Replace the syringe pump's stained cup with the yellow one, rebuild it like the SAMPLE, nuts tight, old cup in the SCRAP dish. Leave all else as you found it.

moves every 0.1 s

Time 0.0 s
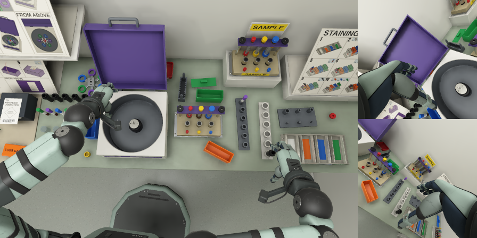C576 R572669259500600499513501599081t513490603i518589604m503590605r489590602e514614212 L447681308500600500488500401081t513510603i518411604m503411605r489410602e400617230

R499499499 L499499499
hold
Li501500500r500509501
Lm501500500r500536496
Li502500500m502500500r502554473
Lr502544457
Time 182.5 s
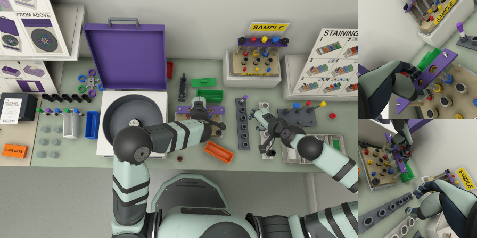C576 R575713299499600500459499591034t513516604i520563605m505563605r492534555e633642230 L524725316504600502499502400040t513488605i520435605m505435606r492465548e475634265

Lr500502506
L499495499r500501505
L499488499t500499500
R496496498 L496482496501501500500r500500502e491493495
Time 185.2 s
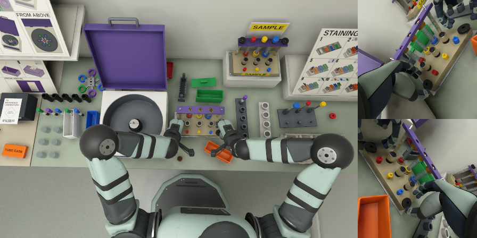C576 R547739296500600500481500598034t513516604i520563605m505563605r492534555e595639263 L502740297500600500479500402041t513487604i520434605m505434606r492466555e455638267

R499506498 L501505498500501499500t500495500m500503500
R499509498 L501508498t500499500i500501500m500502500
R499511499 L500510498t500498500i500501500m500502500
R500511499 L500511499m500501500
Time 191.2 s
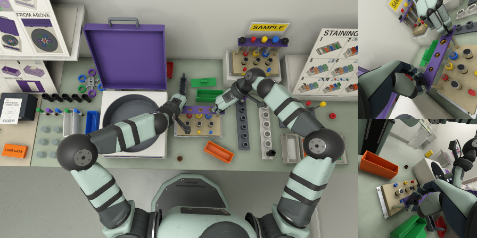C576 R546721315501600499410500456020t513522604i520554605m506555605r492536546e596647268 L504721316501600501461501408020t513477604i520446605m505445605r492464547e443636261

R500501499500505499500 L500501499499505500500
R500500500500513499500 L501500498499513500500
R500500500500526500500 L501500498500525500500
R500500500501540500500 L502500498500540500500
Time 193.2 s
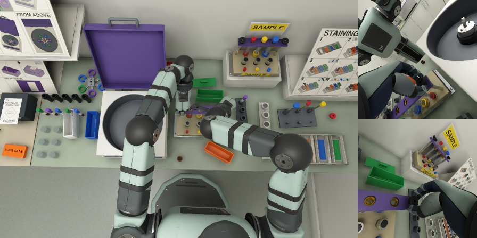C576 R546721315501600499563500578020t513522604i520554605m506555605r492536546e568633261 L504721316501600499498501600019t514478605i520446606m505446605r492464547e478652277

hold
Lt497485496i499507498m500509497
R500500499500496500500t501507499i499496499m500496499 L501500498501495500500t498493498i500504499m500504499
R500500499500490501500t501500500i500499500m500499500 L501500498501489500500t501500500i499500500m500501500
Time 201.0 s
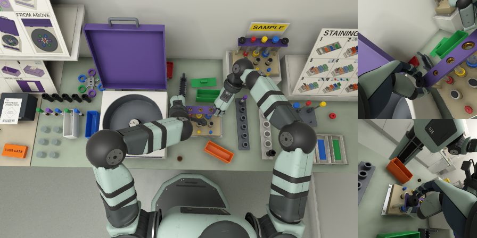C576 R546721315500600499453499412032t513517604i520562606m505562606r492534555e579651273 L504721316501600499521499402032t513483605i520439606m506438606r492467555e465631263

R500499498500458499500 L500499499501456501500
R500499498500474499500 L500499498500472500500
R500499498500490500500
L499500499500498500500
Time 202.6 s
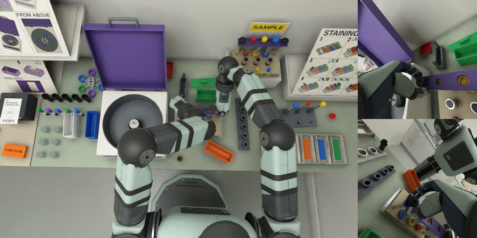C576 R546721315501600499492499400031t513518604i520561606m505561606r492534555e570654274 L504721316501600500559500420030t513482605i520440606m506439606r492467555e479633264

R500500498500502500500 L500499500500503500500i500506500
R500500498500502500500t500504500i500493499m500494499 Lt500495500i500507500m500506500
R500499499500502500500t500499500i500493499m500499499 L500500499500502500500t500498499i500502499m500502499
R500499499500504500500t500503499i499497499m500498499 L500500498500504500500t500493498i499504498m499504498r500500499
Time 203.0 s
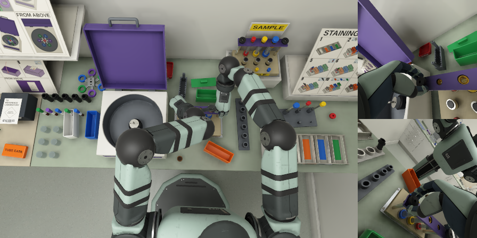C576 R546721315501600499489499401022t513521605i521554606m505556606r492534555e571654274 L504721316500600500557500418022t513478605i520445606m506443606r492467555e478632264

R500499499500509500500t501509498i499496499m500496499r500500499 L500500498500510500500t501487496i499506498m499506497r500500498
R500499499501518500500t501514497i498494498m500493498r500500497 L500499499500518500500t501485496i499508498m499507497r500500497
R500499499501534500500t501510498i499494498m500494498 L500499499500533499500e462498500
R499499499501548500500t502508498 L500500499500547499500m500507498r500500498
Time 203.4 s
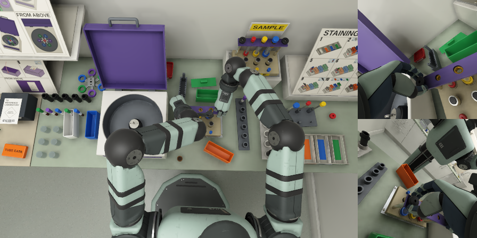C576 R546721315501600499461500408020t512523604i520554606m506556605r492534553e577651273 L504721316500600499530499405020t513477604i520445605m505444605r492466553e469631263

R499499499500553500500t502509498r500500498 L500500498500553499500t500487496r500500498
R500499499500553500500t502512497i498493498m499493498r500500498 L501499498501554499500r500500498
R500499500500554500500i498493498r500500498e548492481 L501499498501555499500
R500498500501555500500t502513497r500500498 L501499499501556500500r500500498
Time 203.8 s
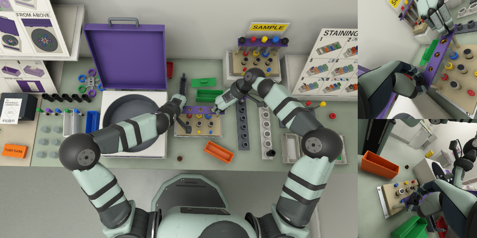C576 R546721315501600498406500465020t513522604i520554605m505555605r492534550e597645267 L503721316501600500453500412020t513477604i520445605m505444605r492466550e442635260

R500498500501555499500t501513496i499492498r500500498 L502499499501556500500
R500498500501555500500 L501499499501557499500
R500498500501555500500e519494484 L501499499501557499500t501486496r500499498
R500498500501555500500t501514496i499493498r500501499 L501499499501556500500
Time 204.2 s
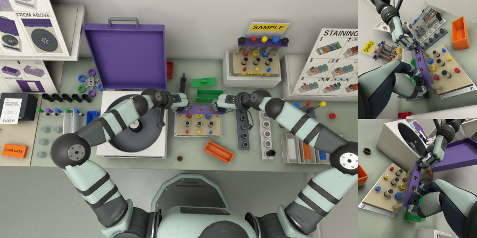C576 R546721315501600498411502545020t512522604i520554605m505555605r492534549e611642258 L503722316501600500403501476020t513478604i520446605m505445605r492466549e437642263

R500499500501556500500 L501499499500556500500
R500499499500556500500 L501499499500556500500
R500499499500556499500 L501499499501556500500t500485496r499499499
R500499499500556499500i498493498m500493497r499501499 L501499498501555500500
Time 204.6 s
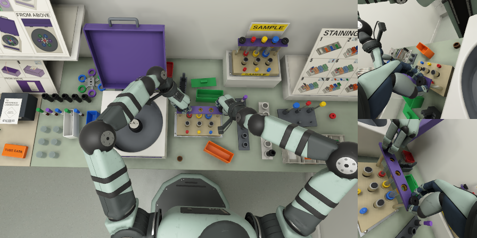C576 R546721315501600498473502596020t512522604i521554605m505555606r492535548e599634257 L504722316501600500417501556020t513477604i521446605m505445605r492465547e453646272

R500499499501555499500 L500499498500555500500
R500499499501554499500e437501513 L501500499500554501500
R501499499501547500500 L501500498500546501500
R501499499500536500500e460507506 L501499498500535501500
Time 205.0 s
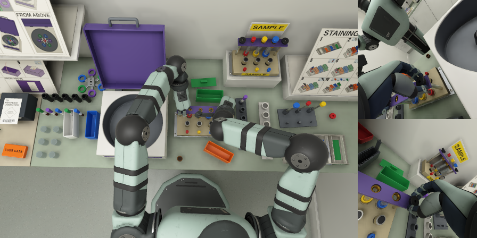C576 R546721315501600499548500588020t512522604i520554605m505555605r491536547e574633261 L504722316501600500479500598020t513477604i521445605m505444605r491465547e474651277

R500499498500521500500 L501499498500520500500
hold
R500499498500501500500
Lt499486496i498508497r500499500
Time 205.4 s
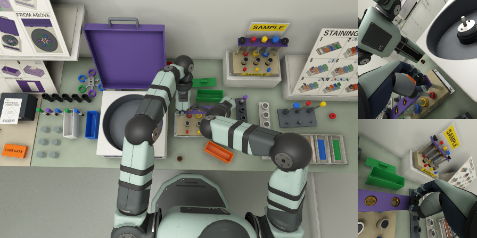C576 R546721315501600499563500577020t512522604i520554606m505555605r491536547e568633262 L504722316501600499497501600020t513477604i521445605m505444605r491464547e478652277

R500499498500499500500t502510497i499494498m500495498r500501500 Lt499489497i498506498m501505498
R500499498500494500500t501504499i500498499m500498499r500501500 L500500498501494500500t500496499i499502499m500502499
R500499498500486500500t500499500i500501500m499500500r500499500 L501500498501486500500t501500500i501500500m499500500r500501500
R501499499500469500500m500501500r500499500 L501500498500469500500t500501500i501499500m499500500
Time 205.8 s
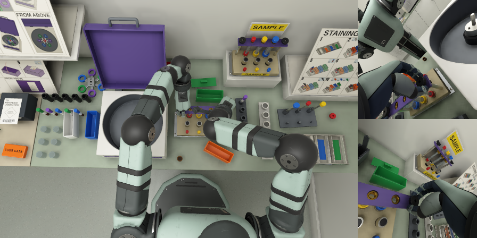C576 R546721315501600499550500587022t513522604i521556606m504557605r491536547e571632261 L504722316501600500482500598022t513479604i521444605m504444605r491464547e475651277

R500499499499454501500t499499500 L501499498500454500500m500499500
R500499498499447501500t499499500i500501500m501501500 L500499498500446500500t501500500i500499500m500498500
R501499498500445501500t499498500i500502500m500503500 L500499498499445500500t501501500i500497500m500497500
R501498499500444501500t500496500i500506500m500505500r500500502 L501498498499445500500t501504500i499495500m500495500r500501502e448494486
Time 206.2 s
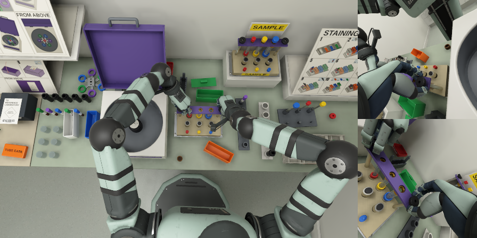C576 R546721315501600498473502596026t512520604i520557606m505559606r491535547e595632257 L504722316501600500416501555027t513481605i521442605m504442605r491465547e456646273

R501499499500444501500r500499504 L501498499500445500500t500504500r500501504
R501499500500444501500t501498501i500503500m500502500r500499504 L500499499500445500500m501498500r501501506
R500500500500444501500r500499505 L500499499500445500500t500501500r501500506
R500500500501444501500t501500500r501499505 L500499500500445500500t500499500r500500505
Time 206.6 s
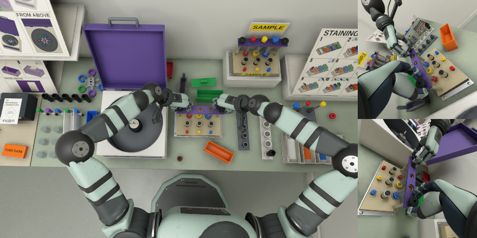C576 R546721315501600498411502545032t512517605i520561606m505562606r491534552e609640257 L504722316500600500403500475033t513484605i520439605m505439605r492466553e438644264

R500500499501444501500 L500499500500444500500r500500503
R501500499500444500500 L500500500500444501500
R501500498500444500500 L500500500500445501500e523484500
R500500498499445500500 L500499500500445500500
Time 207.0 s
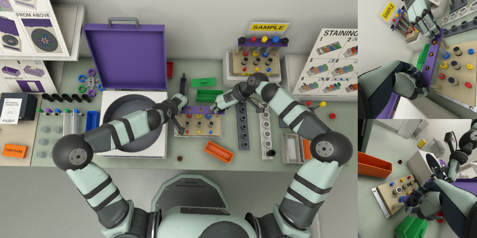C576 R546721315501600499407500464032t513517604i520561606m505562606r492533555e599644265 L504722316500600499453499412032t513483605i520439605m505439605r492466555e440638261

R500500498499447500500 L500499500500446500500
R501499498500447500500 L500499500500446501500
R501499497500446500500 L500499500500445501500
R500500497499450500500 L501499499501449500500
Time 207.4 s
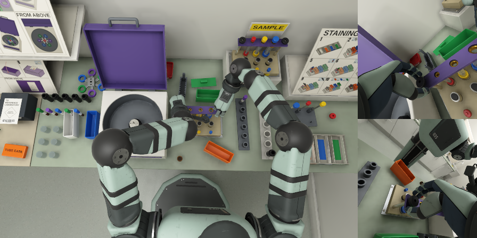C576 R546721315500600499461500408032t513517604i520561606m505562606r492533555e579651273 L504721316500600500530500404032t513483605i520439605m505439605r492466555e465631263

R500500498499457500500 L500499499501456500500
R500499499500473500500e476508503 L500499499500472500500
R500499498500490499500 L500499498500489500500
L499500498
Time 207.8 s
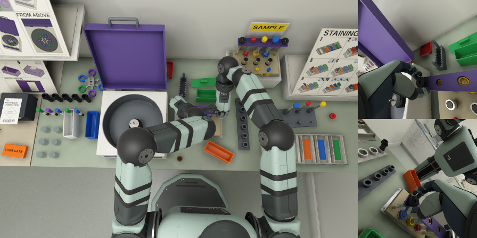C576 R546721315501600499493499400032t513517604i520561606m505562606r492533555e569653274 L504721316501600500560500420032t513483605i520439605m505439605r492466555e478633264

R499499498 L500500498500500500500
hold
Rt500501500i500497500m500498500 Lt499499500i500501500m500501500
R500499499500501500500t500504500i500494500m500495500 L500500500500501500500t499495500i500505500m500505500
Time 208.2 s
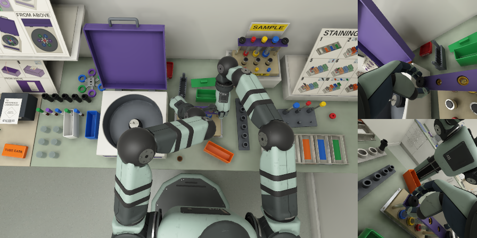C576 R546721315501600499493499400031t513517604i520560606m505561606r492533555e569654274 L504721316501600500560500420031t513482605i520439605m505439605r492466555e478633264

R500499499500502500500t500505500i500493500m500494500 L499500499500502500500t500495500m500505500
R500499499500502500500i500493500m501494500 L499499499500502500500t500495500i500505500m500505500
R500499498500502500500t500504500m501494499 L500499499500502500500t500495500i500505500m500501500
R500499498501503500500t499500500i499497499m500499499 L500499499500502500500t500499500i500501500m500502500
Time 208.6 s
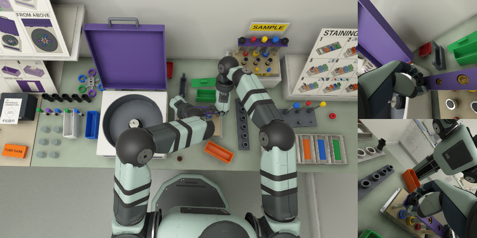C576 R546721315501600499490499401022t513521605i521555606m506555606r492533555e569654274 L504721316501600500557500418022t513478605i520444606m505442606r492466555e478633264

R501500499501503500500t500506498i499495498m500497498 L500499499500503500500t501494498i499503499m500504498r500500499
R501500499500508500500t501511497i498493498m499496498r500500498 L500500499500508500500t501490497i499504498m500506497r500500497
R500499499500515500500 L500500499500515500500
R500499499500530500500m500495498r500500497 L500499499500531500500t500490498i499506499m500506499
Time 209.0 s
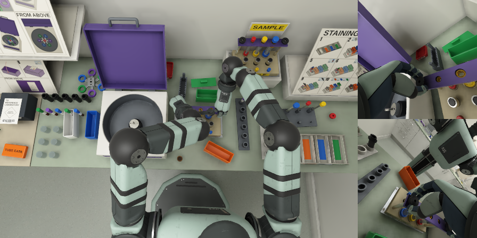C576 R546721315501600499472499404021t512522604i520555606m505555605r492533553e572653274 L504722316500600500541500409021t513477604i520444605m505444605r492466553e474632264

R500499499501546500500t502509498i499493498 L500499499500546499500r500500498
R499499499501553500500r500500498 L501499498500553499500r500500498
R499499499501554500500t503511497i499492497m500494498r500500498 L501499498501554499500t500489497m500506498r500500498
R500498500501554500500t502512497r500500498 L501500498501554499500
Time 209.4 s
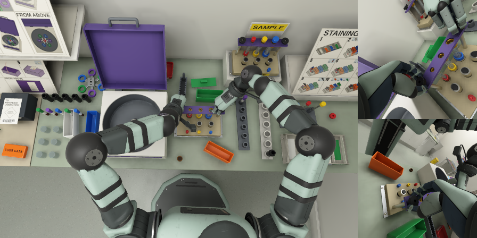C576 R546721315501600499412501452020t513522604i521554605m505555605r492533551e591647269 L504722316501600500466500406020t513477605i520445605m505444606r492466550e450632261

R500498500500554500500t501509498i499494498m499496499r500500498 L501499498500555500500r500500498
R500498499500555500500r500500498e540494478 L501499498501557500500
R500498499501556500500r500501498 L502499499501557499500
R500498499501556500500t502511498m500496499 L501499499501556499500i500504499r500499498
